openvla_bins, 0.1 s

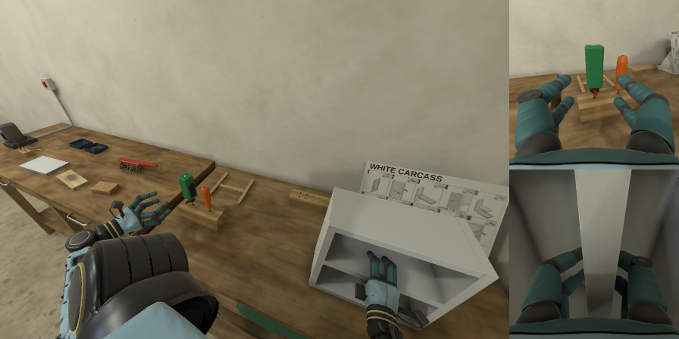R 337 251 533, 39 -52 76, -1 82 57, 10, tips 18 -11 129, 19 16 131, -19 16 131, -19 -10 130. L -335 120 683, 63 -43 65, 78 38 -50, 62, tips 19 39 131, 19 -39 131, -19 -39 131, -19 39 131. Base. Head 50 35. Camera 667, 0 -81 -58

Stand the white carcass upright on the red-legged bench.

128 129 129 128 128 128 0 128 118 136 128 141 146 128 141 146 128 116 146 128 128 128 128 128 128 141 128 128 128 128 128 128 128 128 128 128 128 128 128 128 128 128 128
